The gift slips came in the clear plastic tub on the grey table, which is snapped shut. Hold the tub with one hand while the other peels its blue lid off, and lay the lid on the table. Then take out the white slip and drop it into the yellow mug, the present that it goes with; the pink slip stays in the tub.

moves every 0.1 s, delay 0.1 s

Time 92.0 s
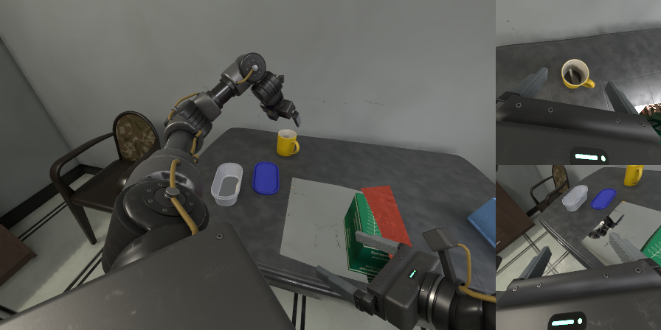C538 R542593300448547571581500559110e620579209 L536593437542574552578500438110e458567379

hold
hold
hold
hold
hold
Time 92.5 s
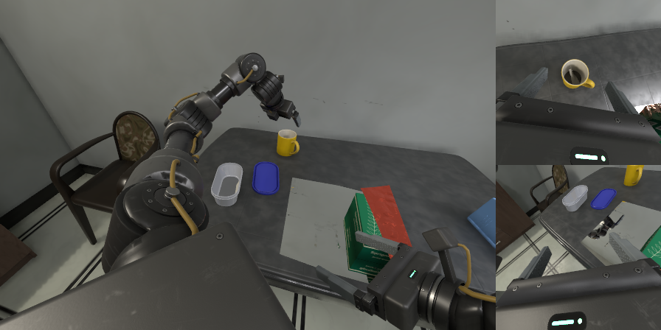C538 R542593300448547571581500559110e620579209 L536593437542574552578500438110e458567379

done
